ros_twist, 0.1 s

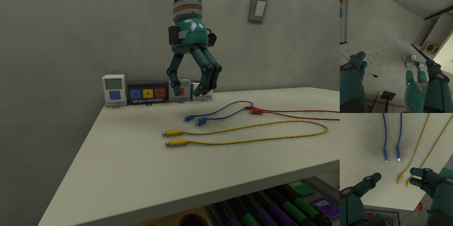R 417 -278 85, -9 -1 -100, -99 -4 9, 59, tips 0 -41 141, 12 35 135, -12 35 135. L 521 314 336, 0 0 -100, 0 -100 0, 126, tips 0 75 145, 12 -74 147, -12 -74 147. Base. Head -34 20. Camera 168 -53 154, 78 -53 -34, -56 -83 0

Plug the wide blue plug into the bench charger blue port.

right_twist: {linear: {x: -0.030, y: -0.048, z: -0.108}, angular: {x: 0.00, y: 0.00, z: 0.00}}
right_gripper: {position: 0.051}
right_thumb: {thumb_x: 0.000, thumb_y: 0.012, thumb_z: -0.014}
right_index: {index_x: 0.000, index_y: -0.017, index_z: 0.008}
right_middle: {middle_x: 0.000, middle_y: -0.017, middle_z: 0.008}
left_twist: {linear: {x: 0.000, y: 0.000, z: 0.000}, angular: {x: 0.00, y: 0.00, z: 0.00}}
left_gripper: {position: 0.126}
left_thumb: {thumb_x: 0.000, thumb_y: 0.000, thumb_z: 0.000}
left_index: {index_x: 0.000, index_y: 0.000, index_z: 0.000}
left_middle: {middle_x: 0.000, middle_y: 0.000, middle_z: 0.000}
cmd_vel: {linear: {x: 0.000, y: 0.000}, angular: {z: 0.00}}
head: {pan: 0.00, tilt: 0.00}
